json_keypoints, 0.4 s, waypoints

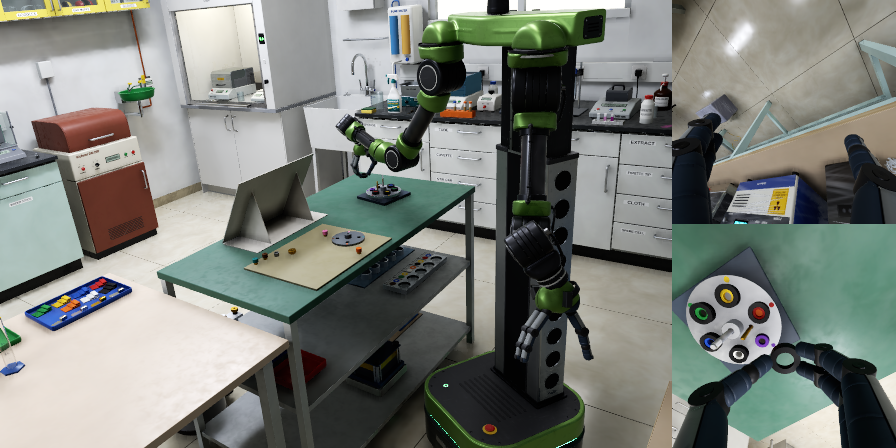R 130 -779 124, 1 -10 -99, 100 -7 2, 23, tips 0 -21 145, 12 20 146, -12 19 146. L 372 634 127, 25 28 -93, -95 23 -19, 126, tips 0 75 145, 12 -74 147, -12 -74 147. Base. Camera 1110 1389 848, -33 -87 -37, -92 39 -9
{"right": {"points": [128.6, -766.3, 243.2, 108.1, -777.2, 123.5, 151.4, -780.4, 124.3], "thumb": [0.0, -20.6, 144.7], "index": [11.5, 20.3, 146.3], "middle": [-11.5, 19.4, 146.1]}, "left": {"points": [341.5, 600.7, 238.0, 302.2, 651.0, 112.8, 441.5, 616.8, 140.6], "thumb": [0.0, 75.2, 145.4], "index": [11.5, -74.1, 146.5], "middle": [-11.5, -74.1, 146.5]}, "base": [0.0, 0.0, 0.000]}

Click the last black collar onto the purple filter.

{"right": {"points": [91.0, -791.6, 187.1, 76.3, -788.7, 67.2, 104.3, -793.9, 67.0], "thumb": [0.0, -11.3, 141.9], "index": [11.5, 11.9, 143.9], "middle": [-11.5, 12.4, 144.1]}, "left": {"points": [342.1, 601.4, 238.0, 302.1, 651.1, 112.8, 441.7, 617.5, 140.2]}, "base": [0.0, -0.2, 0.000]}
